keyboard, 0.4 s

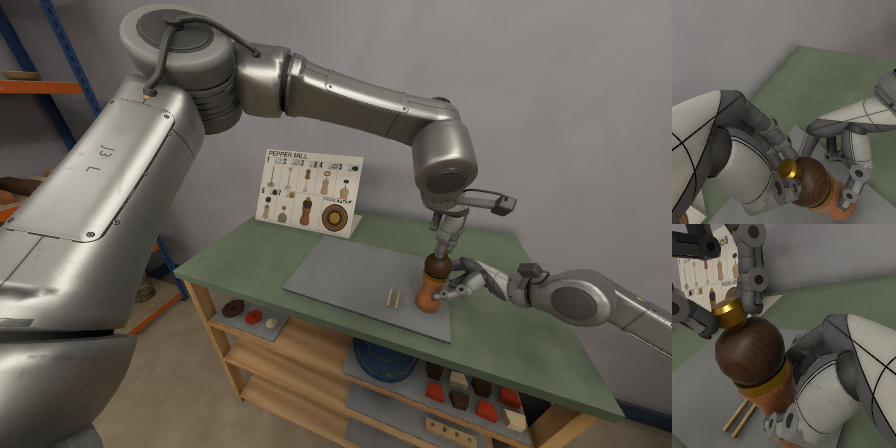R 230 390 385, -81 58 10, 13 0 99, 37, tips 14 24 134, 26 76 135, 8 77 135, -11 46 60. L 225 283 384, -1 100 1, -63 0 -77, 16, tips 16 -35 134, 25 -67 135, 6 -66 135, -10 -44 62. Base. Head 17 30. Camera 461, 0 50 87, 100 0 0

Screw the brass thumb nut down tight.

R> x15 L> a1 w1 e23 x2 thumb -1 12 3 index 1 -6 2 middle 0 -6 2 ring 0 -1 0
